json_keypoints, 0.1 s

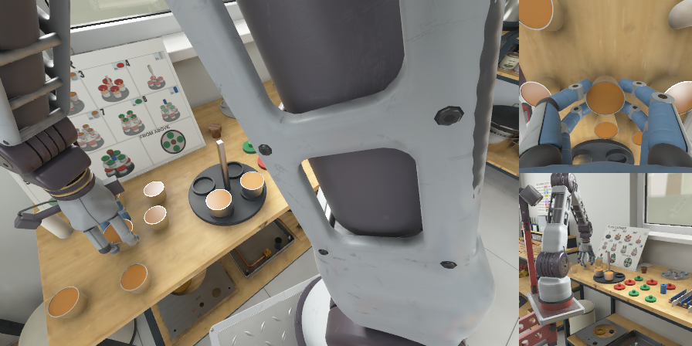R 617 336 39, 0 0 -100, 97 24 0, 37, tips 19 -26 146, 18 26 146, -18 26 146, -18 -26 146. Base. Camera 304 159 462, 62 -26 -74, -39 -92 0
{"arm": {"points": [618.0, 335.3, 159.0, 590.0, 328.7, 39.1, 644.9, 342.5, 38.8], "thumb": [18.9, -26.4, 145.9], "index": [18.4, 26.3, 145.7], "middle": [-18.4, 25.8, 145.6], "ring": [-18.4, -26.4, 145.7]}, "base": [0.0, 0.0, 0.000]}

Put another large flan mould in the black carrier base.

{"arm": {"points": [618.1, 334.2, 170.0, 597.3, 329.6, 50.1, 637.8, 339.3, 49.9], "thumb": [18.7, -19.8, 144.2], "index": [18.4, 15.9, 143.1], "middle": [-18.4, 15.7, 142.7], "ring": [-18.4, -16.1, 142.7]}, "base": [0.1, -0.2, 0.000]}
